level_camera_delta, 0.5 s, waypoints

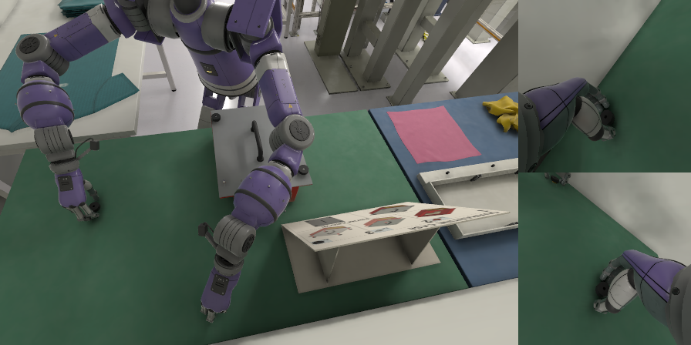R -488 716 325, 0 100 0, 17 0 -98, 42, tips 15 18 125, 24 76 125, 6 75 125, -10 40 66. L -88 716 79, 0 100 -1, 34 1 94, 42, tips 15 -19 124, 24 -75 125, 6 -75 125, -10 -40 66. Base. Camera 731, 2 84 54, 100 -2 0

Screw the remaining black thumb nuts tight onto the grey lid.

R500501500500500500487t500506500i500492500m500492500r500500500 L500501500500500500488t500495500i500507500m500508500r500500499
